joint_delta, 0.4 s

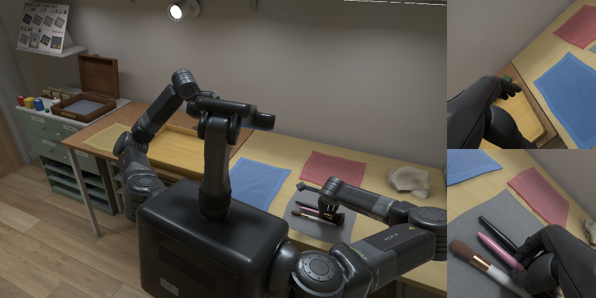R joints 98 37 -108 99 51 -52 69, 574 -117 776, 1 0 -100, 98 22 1, 10, tips 16 32 124, 21 59 126, 5 56 125, -12 54 121, -27 54 109. L joints 82 55 -29 113 69 -112 38, 471 313 1064, 0 0 -100, -100 0 0, 96, tips 15 12 123, 21 -106 124, 4 -106 125, -13 -107 122, -28 -104 102. Torso joints 198. Base. Camera -337 -272 1602, 71 46 -54, 54 -84 -1

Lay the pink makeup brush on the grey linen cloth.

R497500499497499503499490t499509498i499494498m499499500r500502501l500500500 B500500500
